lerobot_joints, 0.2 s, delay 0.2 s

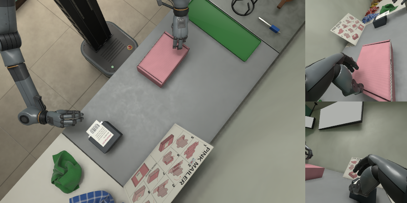R joints -9 39 9 53 -31 74 85, 451 -479 116, 52 67 -53, 68 4 73, 36, tips 16 21 124, 26 73 125, 6 73 125, -13 40 66. L joints 58 63 -81 111 51 -35 34, 571 97 143, 1 -1 -100, -73 68 -1, 46, tips 17 -18 123, 26 -79 125, 6 -82 124, -13 -41 65. Torso joints 805. Base. Camera 755 -300 1011, -8 11 -99, 77 64 1
{"right_j1.pos": -9.2, "right_j2.pos": 39.5, "right_j3.pos": 9.5, "right_j4.pos": 53.3, "right_j5.pos": -31.3, "right_j6.pos": 73.9, "right_j7.pos": 84.8, "right_grip.pos": 37, "right_thumb_x.pos": 16.2, "right_thumb_y.pos": 20.9, "right_thumb_z.pos": 123.6, "right_index_x.pos": 25.9, "right_index_y.pos": 73.3, "right_index_z.pos": 125.0, "right_middle_x.pos": 5.6, "right_middle_y.pos": 73.3, "right_middle_z.pos": 124.5, "right_ring_x.pos": -13.1, "right_ring_y.pos": 40.2, "right_ring_z.pos": 66.5, "left_j1.pos": 58.1, "left_j2.pos": 62.6, "left_j3.pos": -80.9, "left_j4.pos": 110.6, "left_j5.pos": 50.8, "left_j6.pos": -35.4, "left_j7.pos": 33.7, "left_grip.pos": 48, "left_thumb_x.pos": 17.0, "left_thumb_y.pos": -17.9, "left_thumb_z.pos": 123.3, "left_index_x.pos": 26.5, "left_index_y.pos": -79.3, "left_index_z.pos": 124.7, "left_middle_x.pos": 5.6, "left_middle_y.pos": -81.9, "left_middle_z.pos": 124.4, "left_ring_x.pos": -13.2, "left_ring_y.pos": -40.6, "left_ring_z.pos": 65.5, "t1.pos": 805.0, "forward.pos": 0.0, "left.pos": 0.0, "turn_left.pos": 0.0}

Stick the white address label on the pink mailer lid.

{"right_j1.pos": -8.7, "right_j2.pos": 39.9, "right_j3.pos": 9.8, "right_j4.pos": 49.9, "right_j5.pos": -29.5, "right_j6.pos": 76.2, "right_j7.pos": 85.1, "right_grip.pos": 38, "right_thumb_x.pos": 16.3, "right_thumb_y.pos": 21.4, "right_thumb_z.pos": 123.6, "right_index_x.pos": 25.8, "right_index_y.pos": 72.9, "right_index_z.pos": 124.9, "right_middle_x.pos": 5.6, "right_middle_y.pos": 73.0, "right_middle_z.pos": 124.5, "right_ring_x.pos": -13.3, "right_ring_y.pos": 40.4, "right_ring_z.pos": 65.9, "left_j1.pos": 66.7, "left_j2.pos": 61.5, "left_j3.pos": -84.8, "left_j4.pos": 103.6, "left_j5.pos": 82.0, "left_j6.pos": -30.8, "left_j7.pos": -3.6, "left_grip.pos": 33, "left_thumb_x.pos": 17.4, "left_thumb_y.pos": -24.1, "left_thumb_z.pos": 122.3, "left_index_x.pos": 26.3, "left_index_y.pos": -72.9, "left_index_z.pos": 124.2, "left_middle_x.pos": 5.6, "left_middle_y.pos": -74.6, "left_middle_z.pos": 123.9, "left_ring_x.pos": -13.1, "left_ring_y.pos": -40.5, "left_ring_z.pos": 65.6, "t1.pos": 805.0, "forward.pos": 0.0, "left.pos": 0.0, "turn_left.pos": 0.0}
